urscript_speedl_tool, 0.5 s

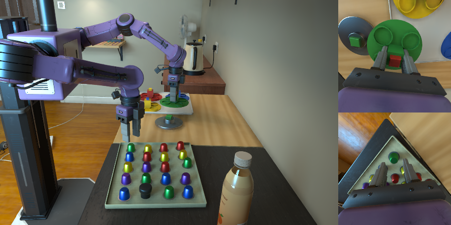R -121 423 789, 0 100 0, 56 0 83, 42. L 40 399 1153, 0 100 0, 28 0 96, 38. Base. Camera 490, 1 38 92, 100 -3 0

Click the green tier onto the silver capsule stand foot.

speedl(in_tool([0.003, -0.003, 0.074, 0.00, 0.00, 0.00]), a=5) # right
rq_move(140) # right
speedl(in_tool([-0.011, -0.160, 0.002, 0.00, 0.00, 0.00]), a=5) # left
rq_move(184) # left
set_base([0.000, 0.000, 0.000])
